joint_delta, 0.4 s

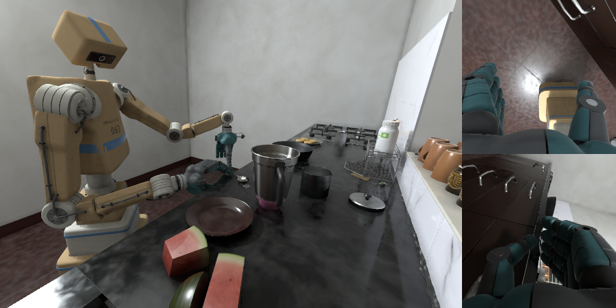R joints -10 3 120 56 -31 -63, 555 -164 840, 92 39 -4, -5 22 97, 8, tips 0 -18 180, 43 16 183, 14 16 183, -14 16 183, -43 16 183. L joints 52 15 66 17 -112 99, 652 243 764, 0 0 -100, 0 -100 0, 156, tips 0 97 180, 43 -93 183, 14 -93 183, -14 -93 183, -43 -93 183. Torso joints 397. Camera 402 -983 1201, 21 93 -31, 98 -21 3

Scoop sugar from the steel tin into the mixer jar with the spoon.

R500500500500500500492t500507500i500493500m500501500r500493500l500500500 L500500499500500500500
